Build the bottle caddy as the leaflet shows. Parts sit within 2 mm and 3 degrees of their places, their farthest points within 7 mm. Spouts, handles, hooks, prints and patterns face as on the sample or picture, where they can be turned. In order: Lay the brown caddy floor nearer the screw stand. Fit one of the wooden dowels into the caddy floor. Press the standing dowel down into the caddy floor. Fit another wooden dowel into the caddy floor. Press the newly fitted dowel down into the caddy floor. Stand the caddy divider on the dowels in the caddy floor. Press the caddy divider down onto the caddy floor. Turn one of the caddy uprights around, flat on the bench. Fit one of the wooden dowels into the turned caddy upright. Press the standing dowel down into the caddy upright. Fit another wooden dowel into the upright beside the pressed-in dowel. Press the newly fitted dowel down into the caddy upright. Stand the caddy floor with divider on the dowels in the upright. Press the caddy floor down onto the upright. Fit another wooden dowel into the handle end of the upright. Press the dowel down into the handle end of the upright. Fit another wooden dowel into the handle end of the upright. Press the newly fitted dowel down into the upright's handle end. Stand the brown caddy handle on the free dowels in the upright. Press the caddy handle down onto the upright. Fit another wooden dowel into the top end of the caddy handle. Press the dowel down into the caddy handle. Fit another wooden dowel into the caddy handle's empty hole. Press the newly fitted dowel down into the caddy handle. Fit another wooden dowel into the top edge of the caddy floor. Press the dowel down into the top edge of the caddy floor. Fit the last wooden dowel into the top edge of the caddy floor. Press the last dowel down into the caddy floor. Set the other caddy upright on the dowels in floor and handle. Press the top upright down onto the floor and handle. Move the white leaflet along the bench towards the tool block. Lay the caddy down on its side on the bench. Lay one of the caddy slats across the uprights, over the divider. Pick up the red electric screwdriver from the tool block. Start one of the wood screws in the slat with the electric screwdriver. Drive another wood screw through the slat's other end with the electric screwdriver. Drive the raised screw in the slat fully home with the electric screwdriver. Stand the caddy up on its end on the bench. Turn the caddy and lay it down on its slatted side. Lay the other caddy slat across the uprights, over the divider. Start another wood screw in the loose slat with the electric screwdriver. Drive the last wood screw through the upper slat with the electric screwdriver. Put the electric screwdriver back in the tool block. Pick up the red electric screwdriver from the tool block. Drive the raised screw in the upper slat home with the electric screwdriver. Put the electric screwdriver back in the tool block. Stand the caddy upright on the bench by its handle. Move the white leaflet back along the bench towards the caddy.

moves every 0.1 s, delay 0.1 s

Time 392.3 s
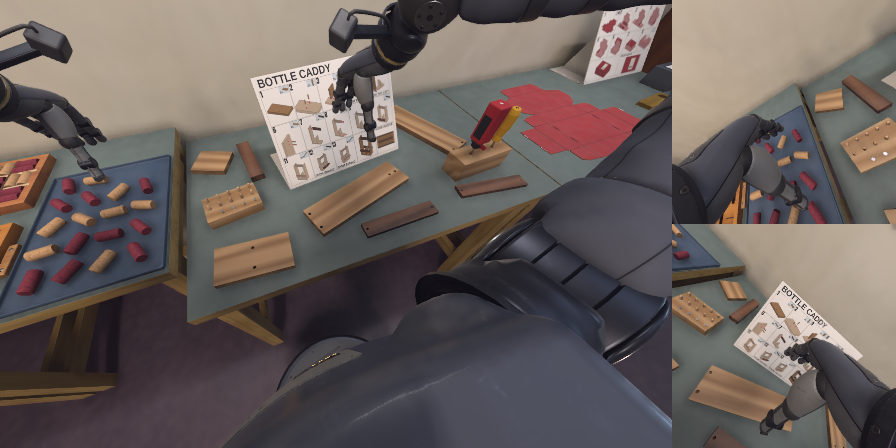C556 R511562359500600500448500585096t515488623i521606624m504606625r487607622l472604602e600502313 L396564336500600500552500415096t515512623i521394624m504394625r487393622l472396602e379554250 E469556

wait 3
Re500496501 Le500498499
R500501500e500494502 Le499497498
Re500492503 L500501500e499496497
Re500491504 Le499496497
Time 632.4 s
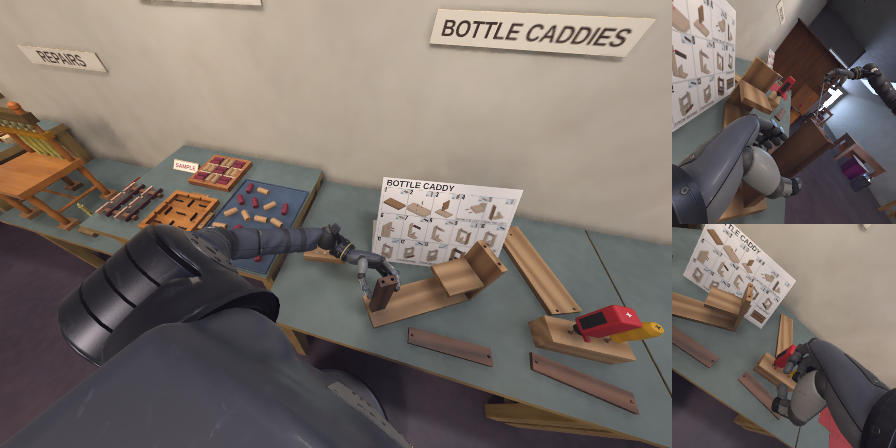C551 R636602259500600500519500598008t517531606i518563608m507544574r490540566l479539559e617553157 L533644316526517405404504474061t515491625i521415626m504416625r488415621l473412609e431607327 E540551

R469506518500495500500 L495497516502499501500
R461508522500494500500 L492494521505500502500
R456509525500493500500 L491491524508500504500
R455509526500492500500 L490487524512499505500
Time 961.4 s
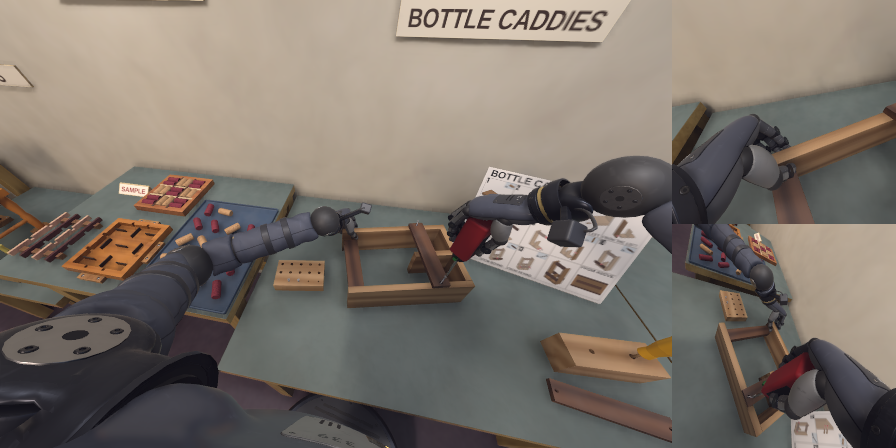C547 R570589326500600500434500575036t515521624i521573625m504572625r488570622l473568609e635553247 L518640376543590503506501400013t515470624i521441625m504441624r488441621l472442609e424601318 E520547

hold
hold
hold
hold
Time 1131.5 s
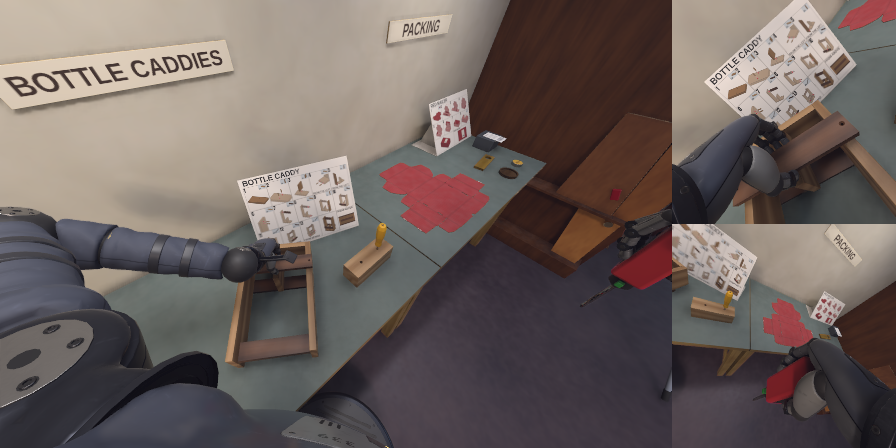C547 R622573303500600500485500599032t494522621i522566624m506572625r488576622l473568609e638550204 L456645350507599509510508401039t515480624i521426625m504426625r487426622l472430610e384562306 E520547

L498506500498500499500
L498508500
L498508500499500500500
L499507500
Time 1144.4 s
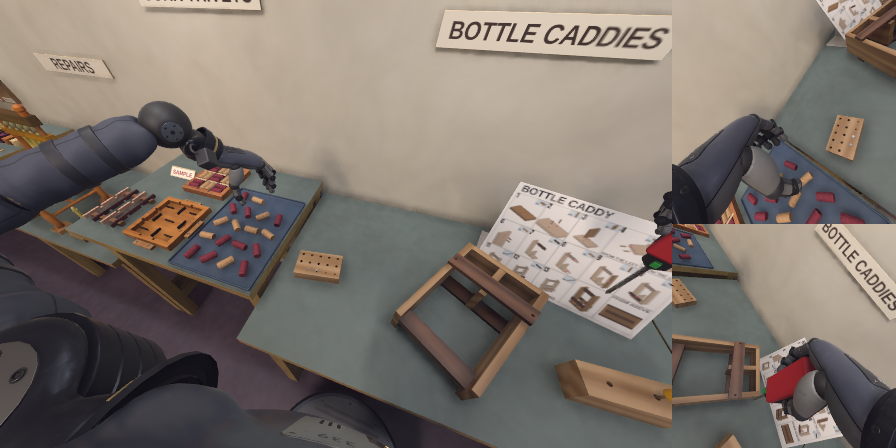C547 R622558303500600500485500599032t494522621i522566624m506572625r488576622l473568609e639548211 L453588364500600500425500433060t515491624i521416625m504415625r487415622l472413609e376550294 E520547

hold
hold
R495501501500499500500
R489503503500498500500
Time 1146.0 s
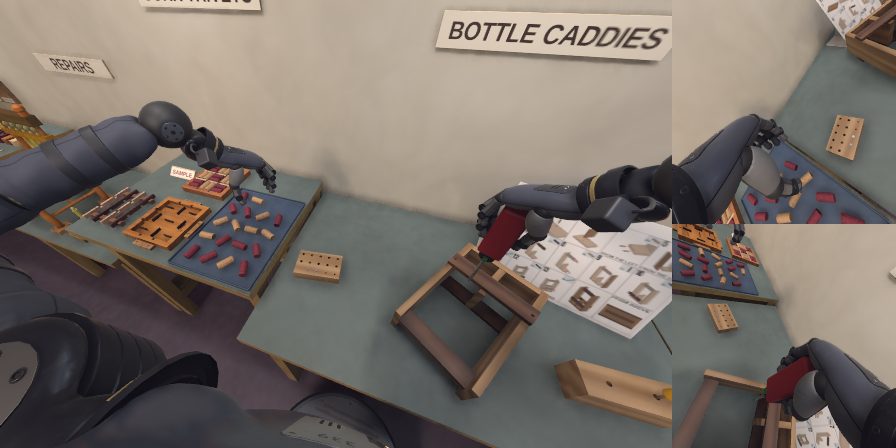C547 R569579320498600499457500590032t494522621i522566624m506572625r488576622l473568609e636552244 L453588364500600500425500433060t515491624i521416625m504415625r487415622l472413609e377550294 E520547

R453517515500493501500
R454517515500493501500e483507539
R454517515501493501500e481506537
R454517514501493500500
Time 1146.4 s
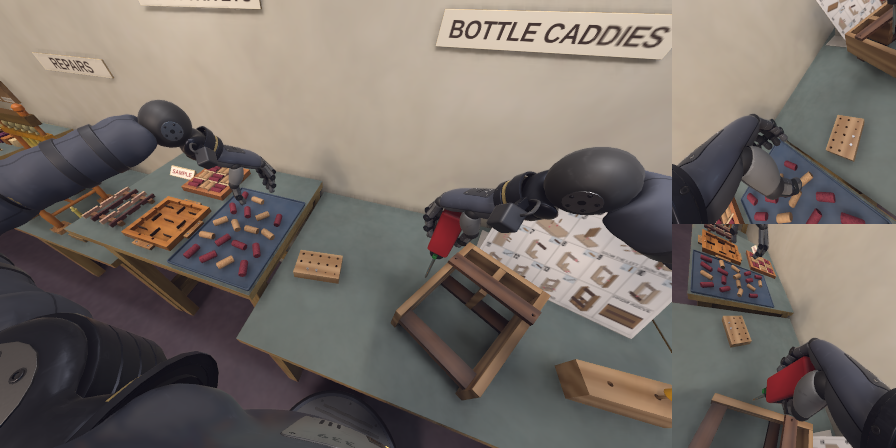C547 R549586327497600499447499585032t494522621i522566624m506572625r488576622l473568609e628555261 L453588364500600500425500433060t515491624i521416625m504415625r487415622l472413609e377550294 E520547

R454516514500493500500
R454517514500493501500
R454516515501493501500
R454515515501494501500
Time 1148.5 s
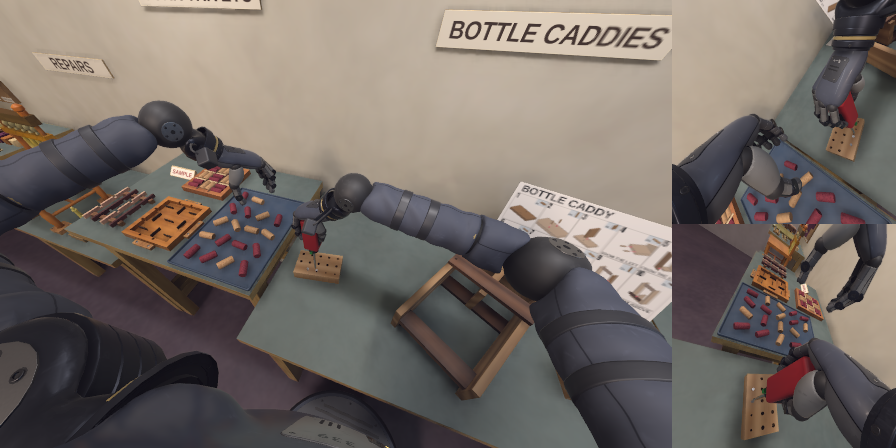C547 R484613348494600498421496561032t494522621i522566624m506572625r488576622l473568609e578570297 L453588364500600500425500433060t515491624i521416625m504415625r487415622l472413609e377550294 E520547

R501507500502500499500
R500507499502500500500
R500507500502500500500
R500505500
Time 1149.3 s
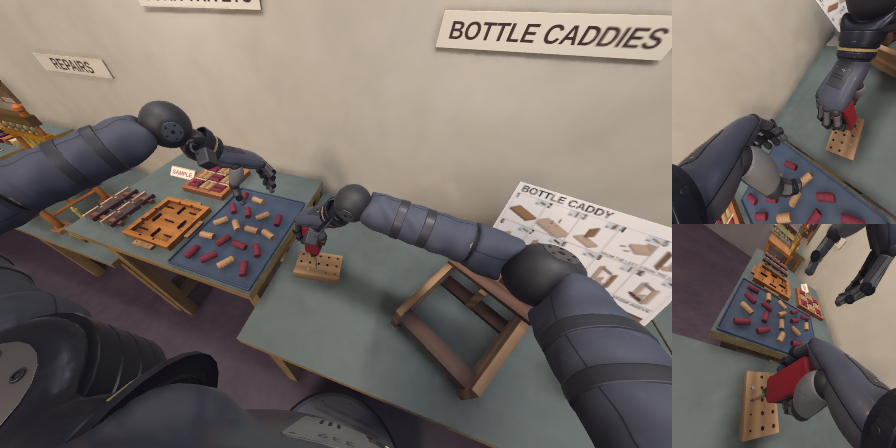C547 R484618348494600501421495561032t493522621i523565624m505572625r489576622l473568609e578572297 L453588364500600500425500433060t515491624i521416625m504415625r487415622l472413609e377550295 E520547

Rt513532492i498486495
R501505500
hold
hold
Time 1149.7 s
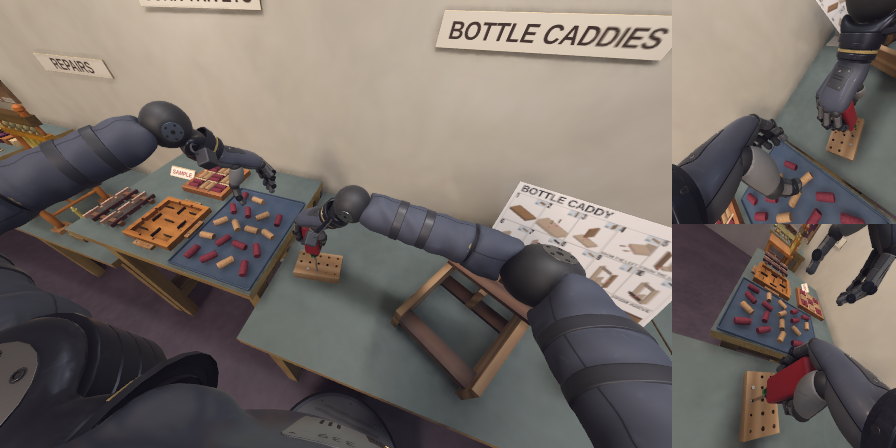C547 R484618348494600501421495561032t493522621i523565624m505572625r489576622l473568609e578573297 L453588364500600500425500433060t515491624i521416625m504415625r487415622l472413609e377550294 E520547

hold
hold
hold
R501501500t515532492
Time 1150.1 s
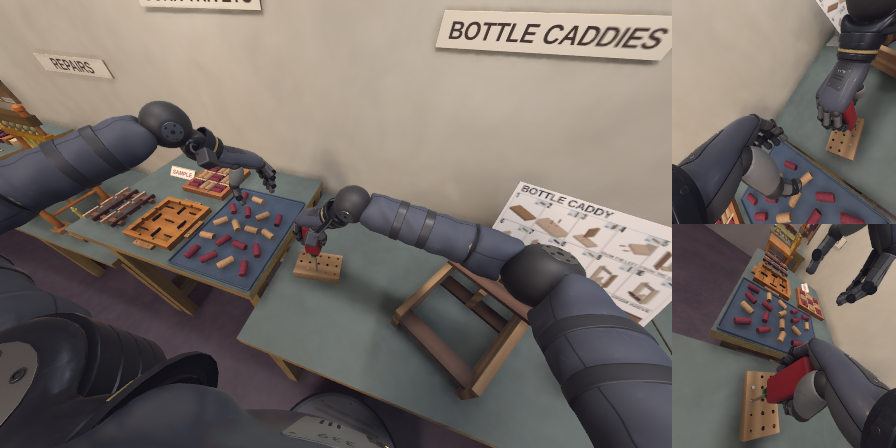C547 R484618348494600501421495560032t493522621i523565624m505572625r489576622l473568609e578573297 L453588364500600500425500433060t515491624i521416625m504415625r487415622l472413609e377550295 E520547

R501499500
R500494500
R500489500
R500483500
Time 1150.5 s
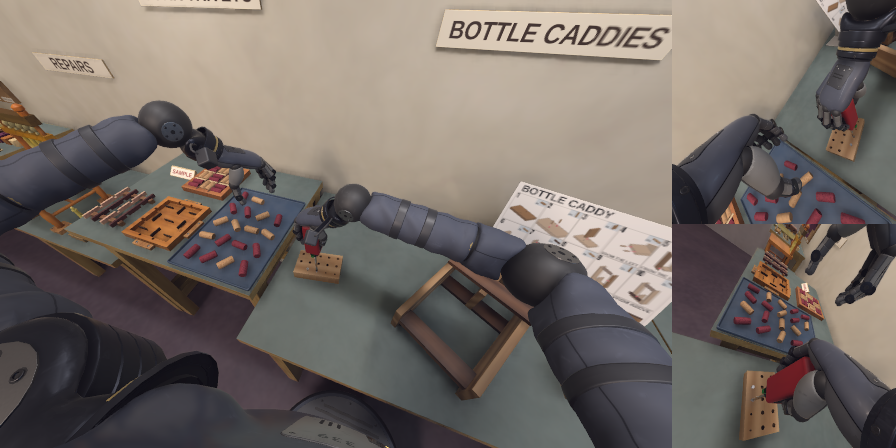C547 R485616348495600501421495561032t495522621i523565624m505572625r489576622l473568609e578572297 L453588364500600500425500433060t515491624i521416625m504415625r487415622l472413609e377550294 E520547

R500481499
R500483499
R500485499
R500489500t513533492m500487496r500496499
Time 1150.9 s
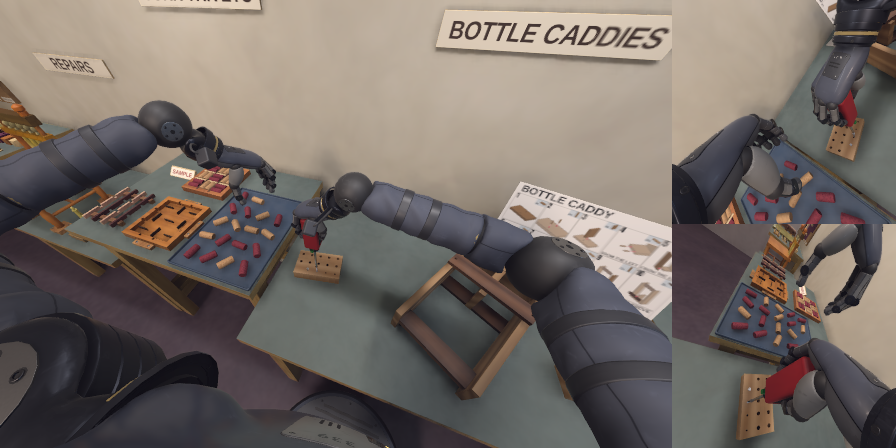C547 R485610348495600501421495561033t496521621i523565624m504572625r489575622l473568609e578568298 L453588364500600500425500433060t515491624i521416625m504415625r487415622l472413609e377550294 E520547

R500492500
hold
Rt511534491
hold
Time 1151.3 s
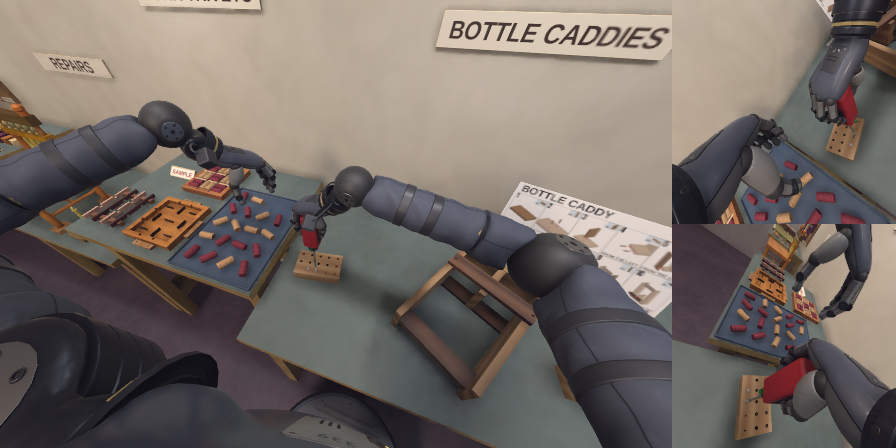C547 R485608348494600501421495561033t496521622i523565624m504572625r489575622l473568609e578568298 L453588364500600500425500433060t515491624i521416625m504415625r487415622l472413609e377550294 E520547

hold
R505497498 L506501498
R511495496e512496497 L513503497
R521491494500501501500e522494494 L524506495
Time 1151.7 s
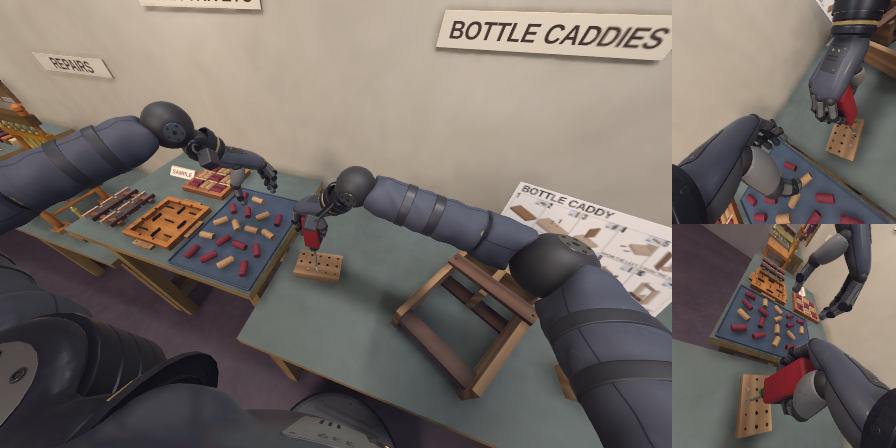C547 R487607347495600501421495561033t495521621i523565624m504572625r489575622l473568609e581567297 L455589363500600500425500433060t515491624i521416625m504415625r487415622l472413609e378550296 E520547

R530488491499502501500 L535509494500501499500
R540484488499503501500 L544511492
R546482486499503501500 L550512491500501499500
R548482485499503501500 L552513490
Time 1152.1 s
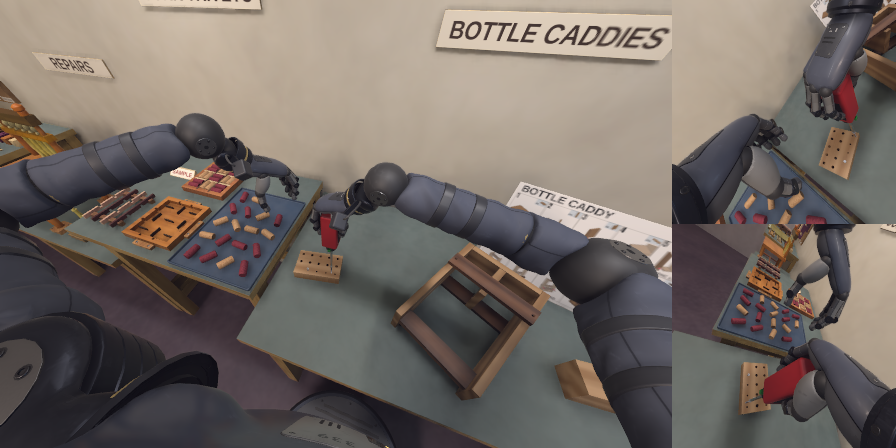C547 R502602343493600500423494564033t495521621i523565624m504572625r489575622l473568609e596565291 L472593360501600500425501434060t515491624i521416625m504415625r487415622l472413609e384551306 E520547

R548483485498503501500 L552513490500501499500
R547483485498504500500e537490475 L551513490500501498500e529501532
R547483486498505499500e536487473 L550513490
R547483485499505499500m501487495r499498500 L550513490500500498500
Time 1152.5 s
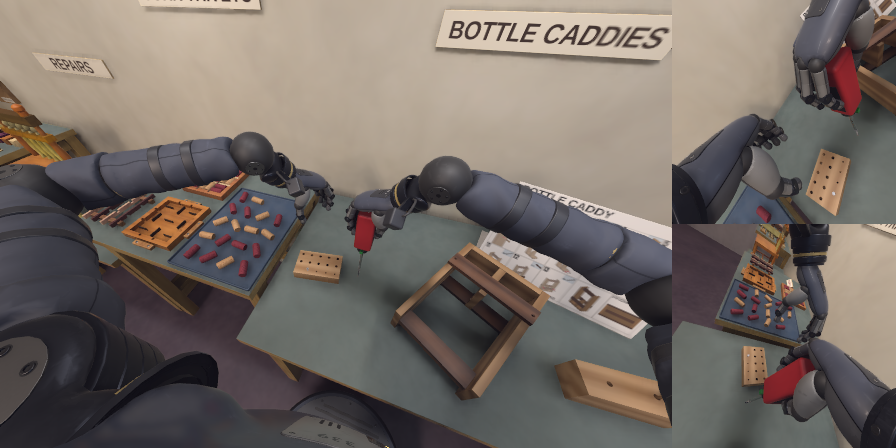C547 R522595337492600499427495568033t495521621i523565624m504572625r489575622l473568609e612562280 L495599356503600499424502435060t515491624i521416625m504415625r487415622l472413609e396552320 E520547

R547484484499506499500 L551514491
R547485484498507498500 L551513491500501499500
R548485485498507498500 L551513491500501499500
R548485485499507498500r500496499 L551513490500501498500e544509521
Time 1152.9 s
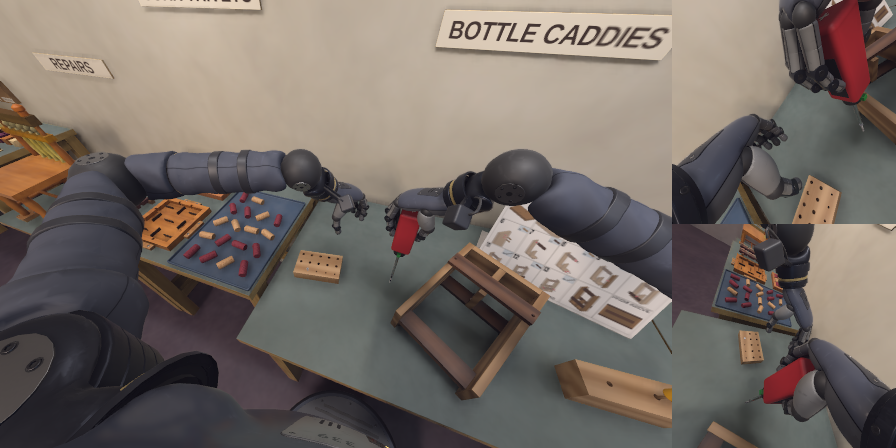C547 R543589330494600497434498575032t494522621i523565624m506573625r488575622l473568609e624558266 L516605353504600498423502436060t515491624i521416625m504415625r487415622l472413609e414556332 E520547

R547486484500508498500 L550513490e547508518
R547487483501508497500 L551513490500501499500e548509515
R547487483501508497500 L551513490500501499500e550509512
R547488483501509498500e516493458 L552512491
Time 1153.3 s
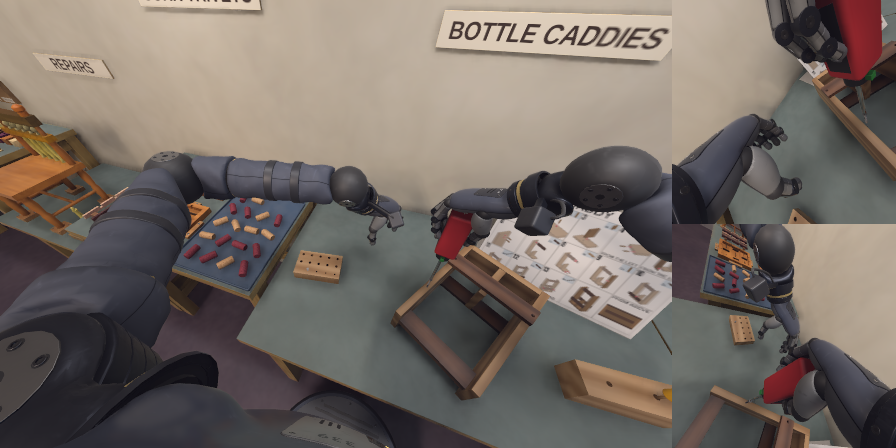C547 R563583323497600499444499583032t494522621i523565624m506573625r488575622l473568609e634555249 L539611349506600498423503437060t515491624i521416625m504415625r487415622l472413609e436559339 E520547

R548490483502509498500e513492456 L552511491501501498500
R548491483502509498500e511492454 L552510490
R547494482502509498500 L551511490500500498500
R547498482503509498500 L552510490
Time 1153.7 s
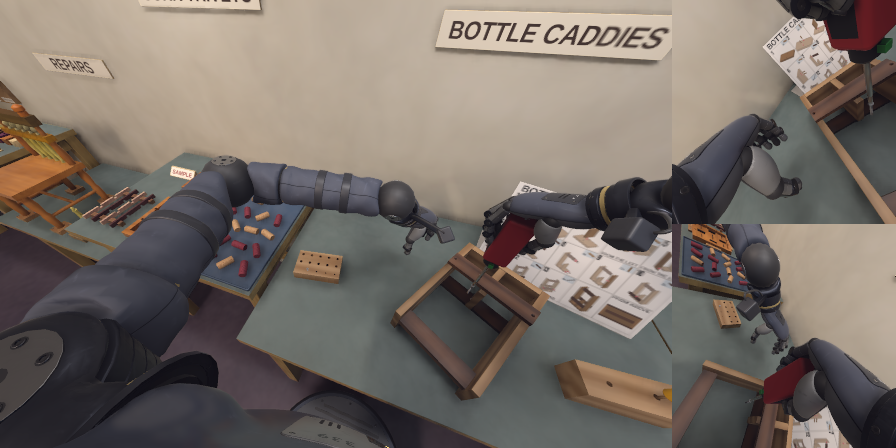C547 R584580316499600502455497589032t494522621i523565624m506573625r488575622l473568609e639553229 L561616345508600498422505437060t515491624i521416625m504415625r487415622l472413609e458563339 E520547

R548501482503510498500 L552510490500501499500
R548504482503510499500 L552511491500501498500
R546506482503510499500 L550512491
R541507484502510499500 L544513492501501498500e542508483
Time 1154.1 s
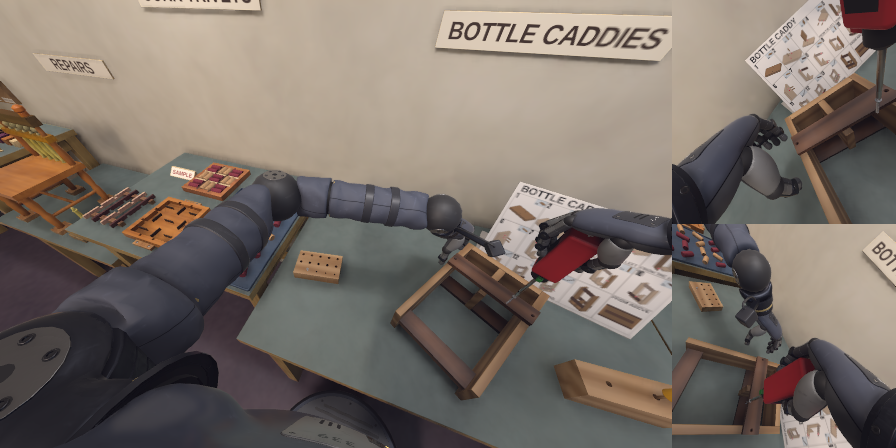C547 R605582309502600507469494595032t494522621i523565624m506573625r488575622l473568609e638553209 L584621341509600497422505438060t515491624i521416625m504415625r487415622l472413609e479568334 E520547

R535506487502508499500 L537513494e535506483
R524505491502505500500 L524512496e523506487
R514502495501503500500 L513509498500500499500e512504492
R505501497500502499500 L504505500e503502497
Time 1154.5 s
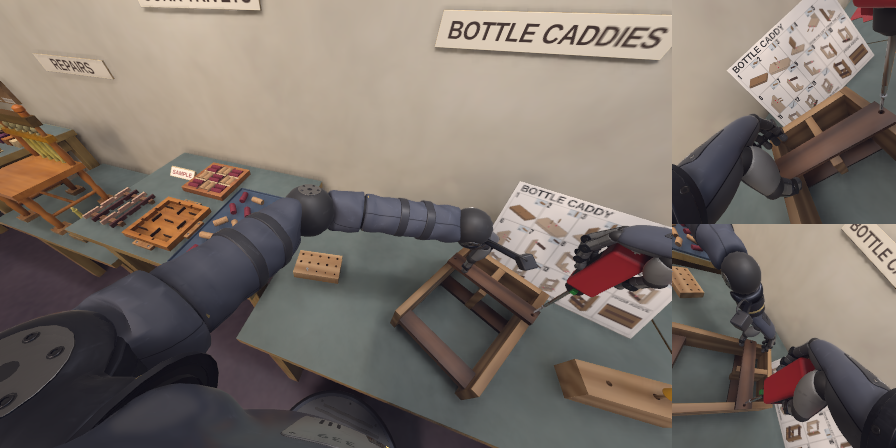C547 R616585305502600509477491597032t494522621i523565624m506573625r488575622l473568609e636551200 L595626338510599498421507439060t515491624i521416625m504415625r487415622l472413609e490570328 E520547

Le500502499
hold
hold
hold
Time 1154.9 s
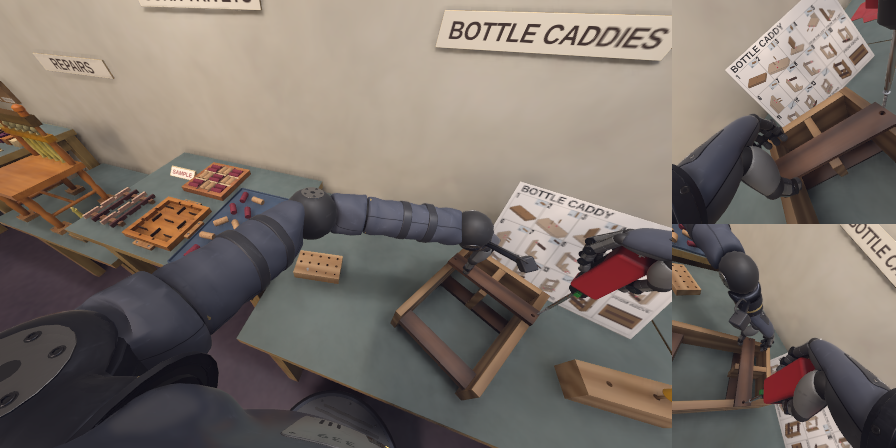C547 R617585304503600509478492597032t494522621i523565624m506573625r488575622l473568609e637551199 L596626338511599498421507439060t515491624i521416625m504415625r487415622l472413609e491571328 E520547

hold
hold
hold
R498498501
hold
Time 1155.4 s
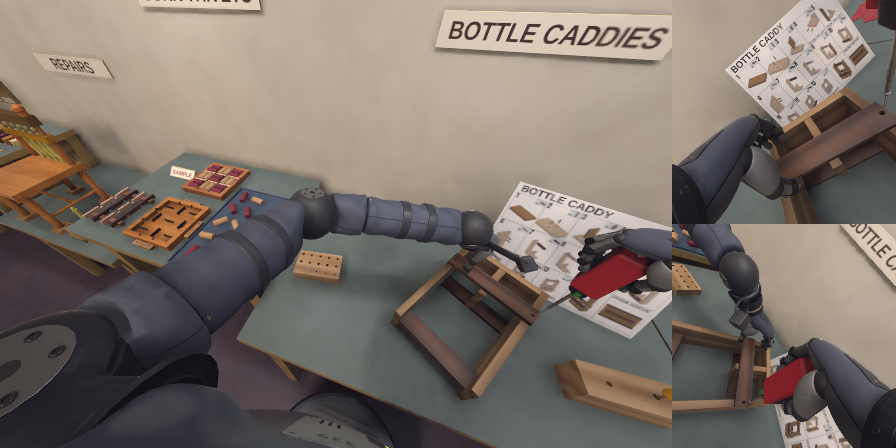C547 R616585304503600509478492597032t494522621i523565624m506573625r488575622l473568609e637551200 L596626338511599498421507439060t515491624i521416625m504415625r487415622l472413609e490571328 E520547

hold
hold
L501502501
L501506501
L501511501
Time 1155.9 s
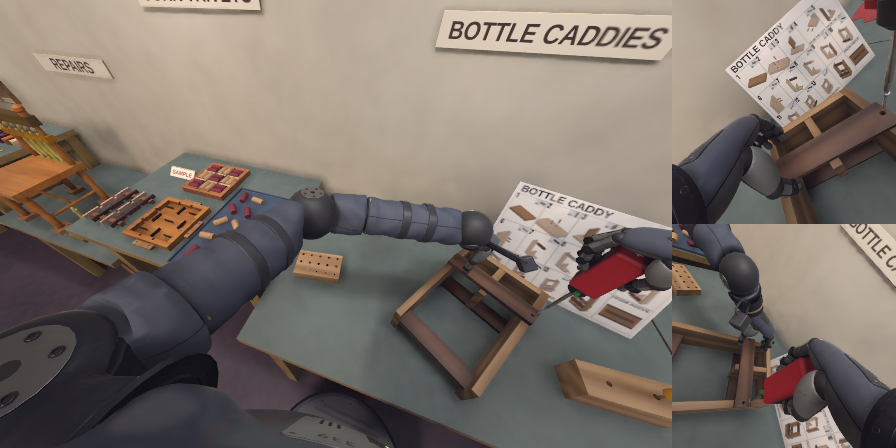C547 R616585304503600509478492597032t494522621i523565624m506573625r488575622l473568609e637551200 L596627339511599498421507439060t515491624i521416625m504415625r487415622l472413609e491571327 E520547

L501513501500500499500
L500513501
L500512499
L500510499
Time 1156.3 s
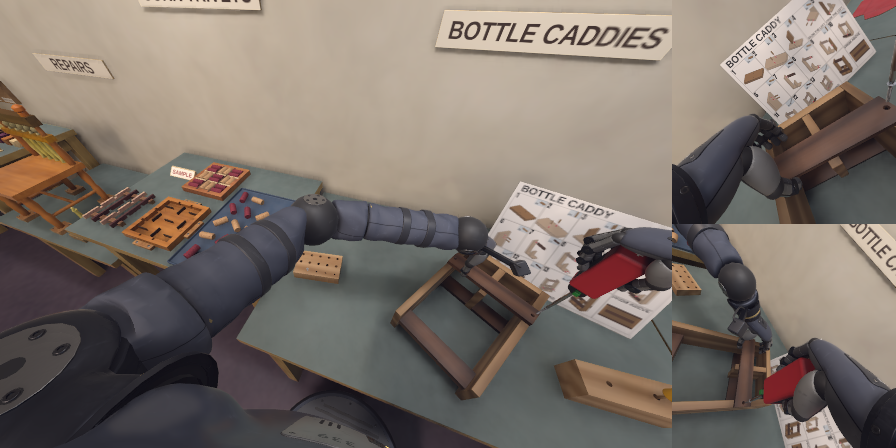C547 R616585304503600509478492597032t494522621i523565624m506573625r488575622l473568609e637551200 L596632339511599498421508439060t515491624i521416625m504415625r487415622l472413609e491575326 E520547

L500506500
L499502500
hold
Rt514533492i498485495r500498500 L499500500
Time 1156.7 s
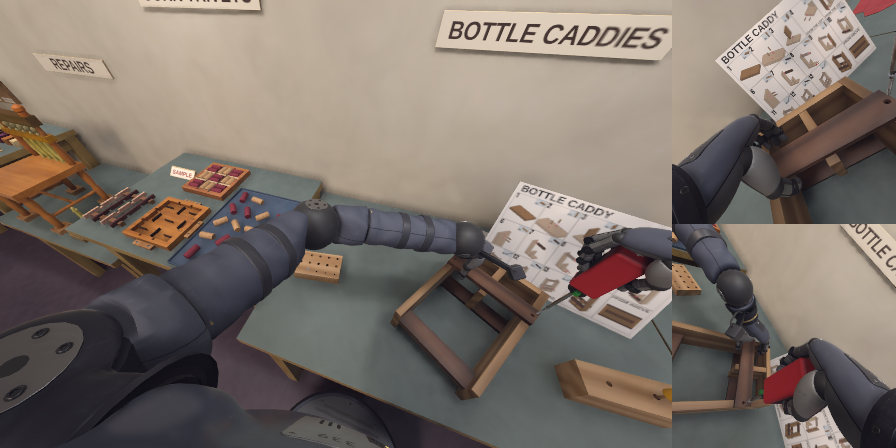C547 R616585304503600509478492597032t494522621i523565624m506573625r488575622l473568609e637551200 L596635339511599498421508439060t515491624i521416625m504415625r487415622l472413609e491576326 E520547

hold
Lt500492500i500508500m500508500r500508500l500509500
Lt500488500i500512500m500512500r500512500l500512500
Lt500488500i500512500m500512500r500512500l500512500
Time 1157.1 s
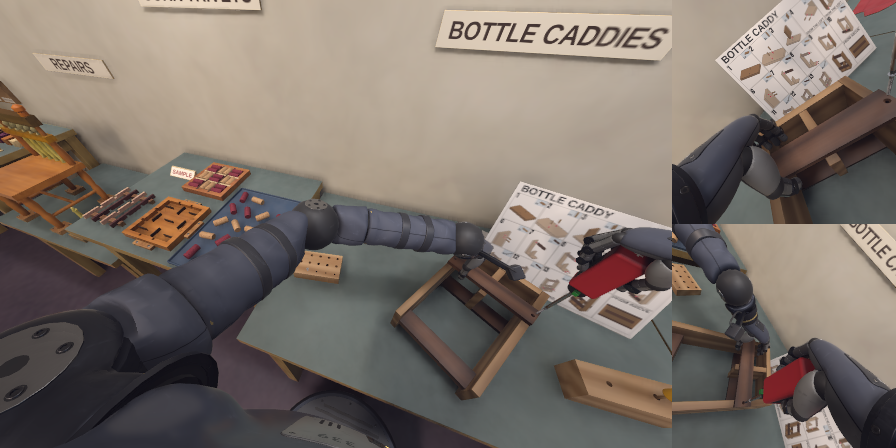C547 R616585304503600509478492597032t495522621i523565624m506573625r488575622l473568609e637551200 L596635339511599498421508439053t515487625i521420625m504419625r487419622l472418609e491576326 E520547

Lt500489500i500511500m500511500r500511500l500510500
Lt500499500i500501500m500500499r500503500l501504500
Lt501490498i500503499m500500499r501502499
Lt501481496i500506498m500501499r501503499
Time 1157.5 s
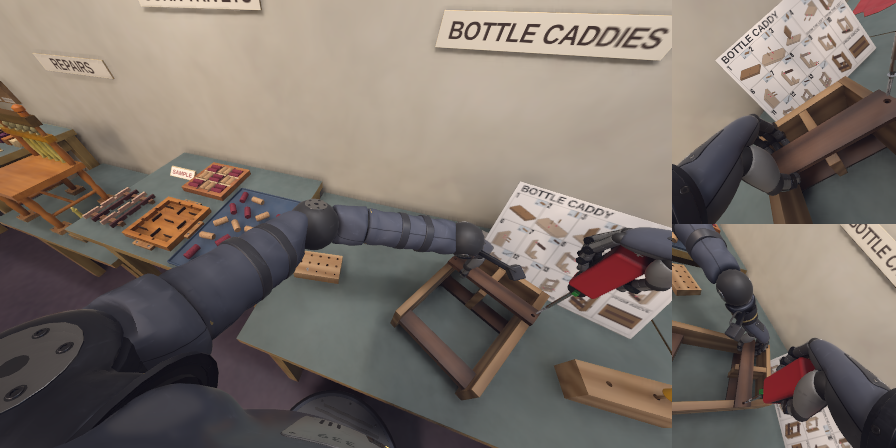C547 R616585304503600509478492597032t495522621i523565624m506573625r488575622l473568609e637551200 L597635339511599498421508439042t515484625i521427626m504427625r487428622l472429609e491576326 E520547

Lt501480496i500508498m500503499r501503499
Lt501480496i499512498m500507499r500503499l500501500
Lt500481496l500503500
hold
Rt512533491r500497500 Lt500480496i500511498
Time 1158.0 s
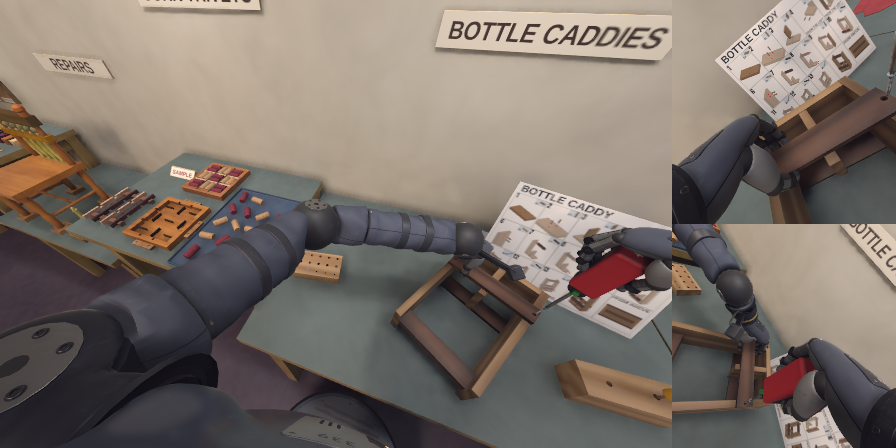C547 R616585304503600509478492597032t495522621i523565624m506573625r488575622l473568609e637551200 L597635339511599498421508439040t516482624i521427626m504427625r487427622l473431609e491576326 E520547

hold
L499499499500501500500
L498498499
L497498499500501500500
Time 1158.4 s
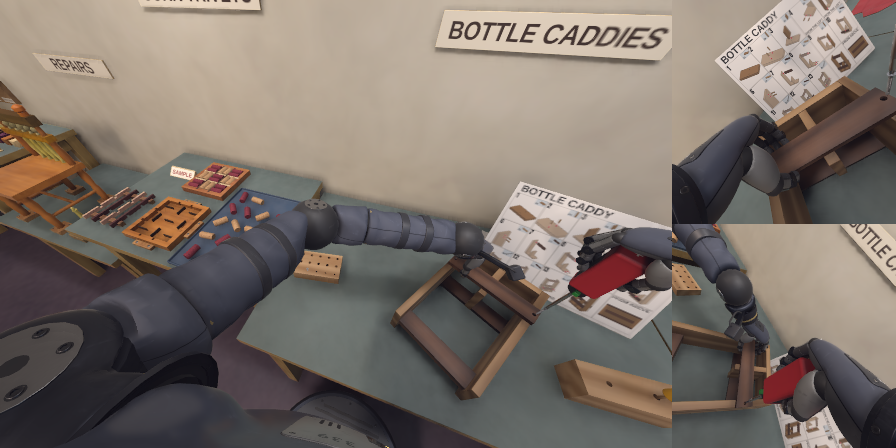C547 R616585304503600509478492597032t495522621i523565624m506573625r488575622l473568609e637551200 L596635339511599497421508440040t516482625i521427626m504427625r487427622l473431609e491576326 E520547

L497500500500501500500
hold
hold
hold
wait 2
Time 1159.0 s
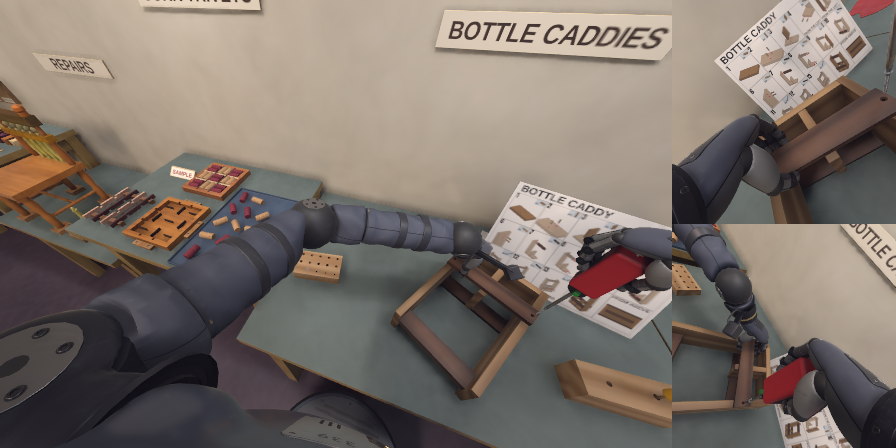C547 R616585304503600509478492597032t495522621i523565624m506573625r488575622l473568609e637551200 L596635339511599497420508440040t516482625i521427626m504427625r487427622l473431609e490576326 E520547

hold
Lt499480496r500502500
hold
R500500500501500501500
R500502500
R500504500
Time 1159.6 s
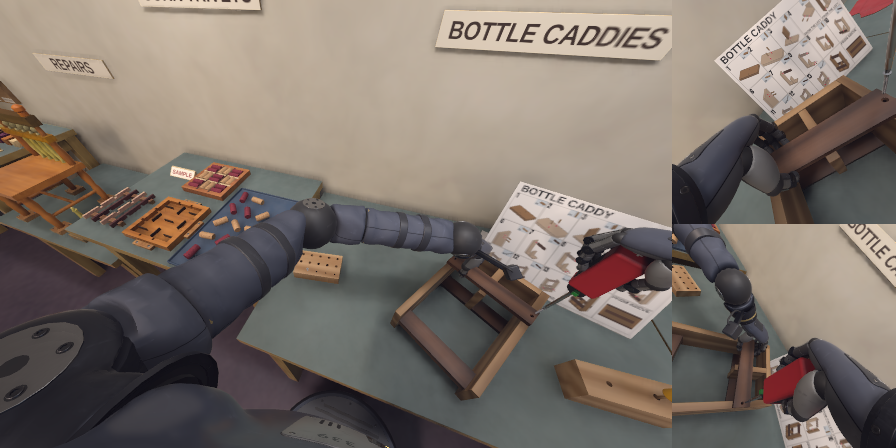C547 R616586305502599510478491597032t495522621i523565624m506573625r488575622l473568609e637551199 L596635339511599497420508440040t515482625i521427626m504427626r487426622l473431609e490576326 E520547

R500505500
R500504500
R500503500
hold
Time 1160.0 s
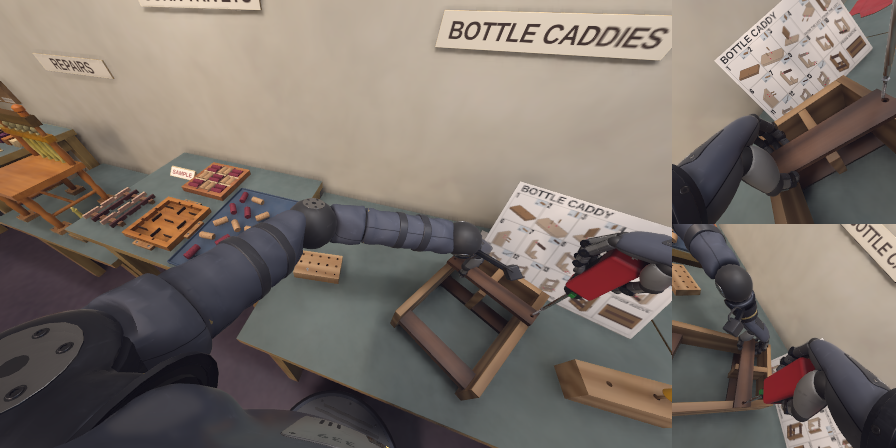C547 R617587305502599510478490597032t494522621i523565624m506573625r488575622l473568609e637551199 L596635339511599497420508440040t515482625i521427626m504427626r487426622l473431609e490576326 E520547

hold
hold
hold
hold
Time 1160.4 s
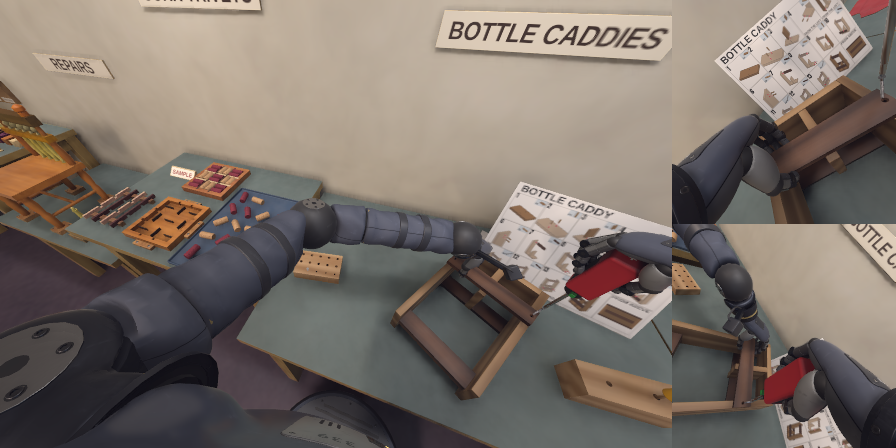C547 R617588305502599510478490597032t494522621i523565624m506573625r488575622l473568609e637551199 L596635339511599497420508440040t515482625i521427626m504427626r487426622l473431609e490576326 E520547

R499501499500499501500
R498501498
R497501498499500502500
R497501498
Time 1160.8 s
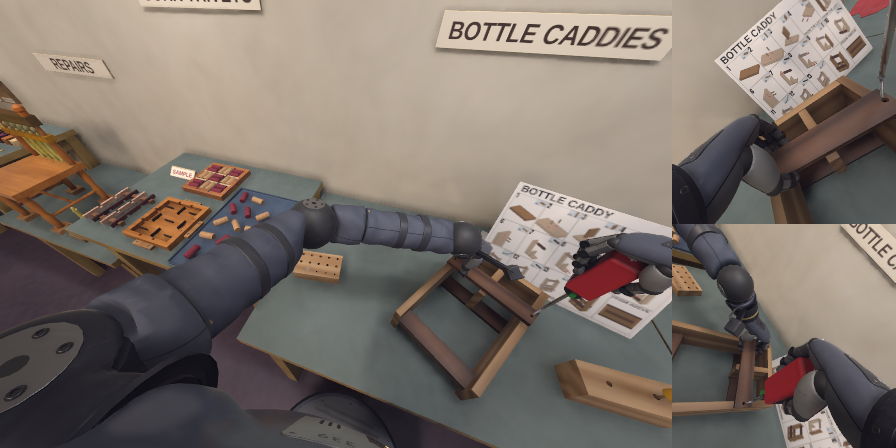C547 R616588304501599510478490597031t493522621i523564624m506573625r488575622l473568609e637551199 L596635339511599497420508440040t515482625i521427626m504427626r487426622l473431609e491576326 E520547

L500500500
hold
Rt515533492r500496499
hold
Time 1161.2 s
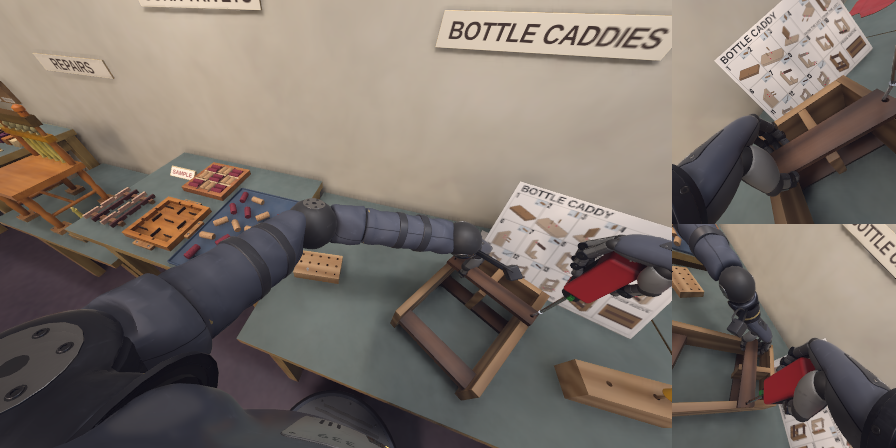C547 R616588304500600509478491597032t494522621i523564624m506573625r488575622l473568609e636551198 L596635339511599497420508440040t515482624i521427626m504427626r487426622l473431609e490576326 E520547

hold
R500500500501500500500
R501502501
R501504500
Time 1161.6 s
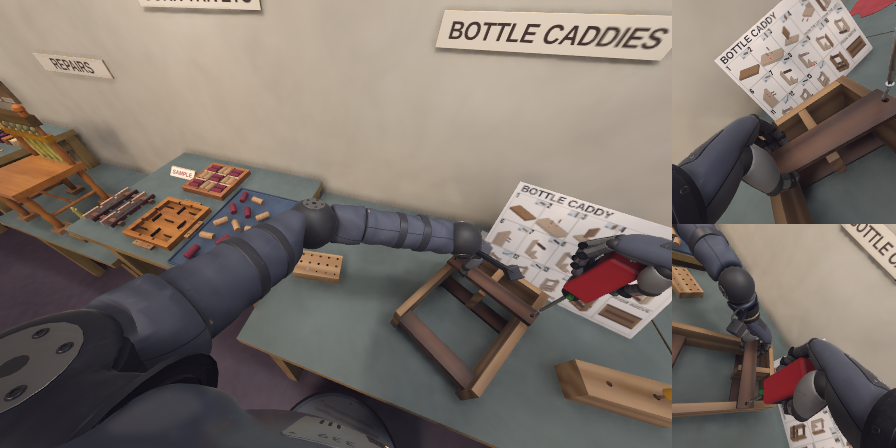C547 R616588304500599510478490597032t494522621i523564624m506573625r488574622l473568609e636551198 L596635339511599497420508440040t515482625i521427626m504427626r487426622l473431609e491576326 E520547

R500505500
R500505500500500500500
hold
hold
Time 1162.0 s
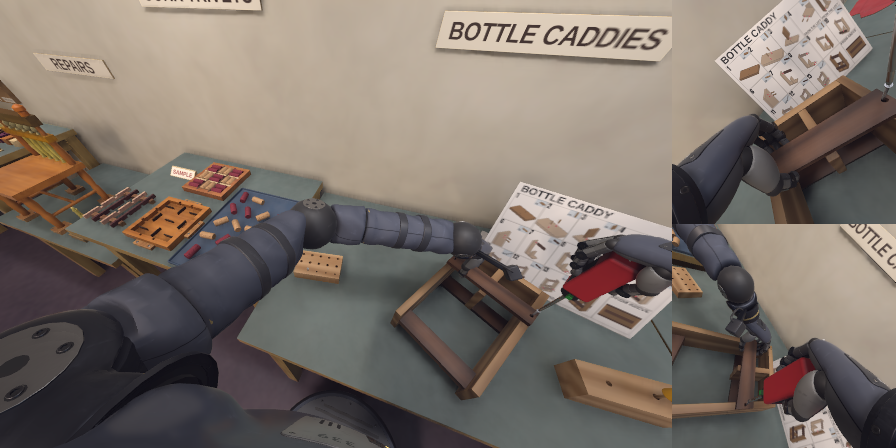C547 R616588305500599511478489597032t494522621i523564624m506573624r488574622l473568609e637551198 L596635339512599497420508440040t515482625i521427626m504427626r487426622l473431609e491576326 E520547

R501505499
hold
hold
hold
